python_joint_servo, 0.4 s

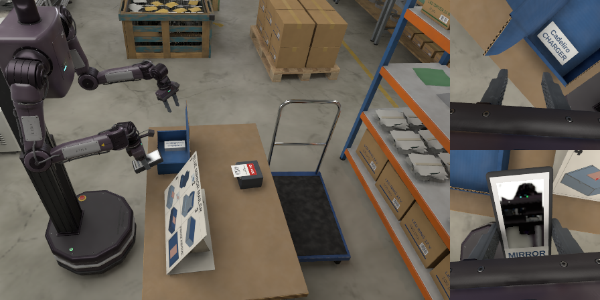R joints -8 22 -10 109 -59 -70 62, 415 -186 165, 29 4 -95, 25 -97 4, 69. L joints 11 -2 0 92 -36 -86 -11, 547 155 213, 28 -7 -96, -71 -69 -15, 48. Torso joints 945. Base. Camera 565 -1280 1288, 14 71 -69, 99 -13 6
right.servo_j([-0.132, 0.380, -0.168, 1.907, -1.037, -1.217, 1.078])
right.gripper.move(0.069)
left.servo_j([0.189, -0.035, 0.003, 1.607, -0.627, -1.502, -0.191])
left.gripper.move(0.048)
torso.move(0.945)
base.move(0.000, 0.000, 0.000)

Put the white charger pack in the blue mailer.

right.servo_j([0.192, 0.217, -0.264, 1.577, -1.374, -1.283, 0.859])
right.gripper.move(0.061)
left.servo_j([0.518, -0.150, 0.299, 1.253, -0.901, -1.697, -0.663])
left.gripper.move(0.040)
